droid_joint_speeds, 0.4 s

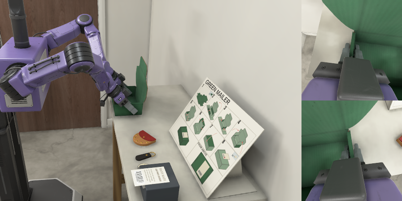R joints 123 19 46 116 -105 -68 124, 544 -84 909, 69 -7 -72, 3 -99 13, 17. L joints 116 31 53 120 -106 -81 123, 539 119 913, 69 12 -72, 4 -99 -13, 18. Torso joints 713. Base. Camera 382 -1321 1606, 17 87 -46, 98 -17 6

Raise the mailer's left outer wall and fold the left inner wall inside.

[0.00, 0.00, 0.00, 0.00, 0.00, 0.00, 0.00, 0.84, 0.00, -0.01, 0.00, -0.01, 0.02, -0.01, 0.01, 0.87, 0.000, 0.000, 0.000, 0.000]
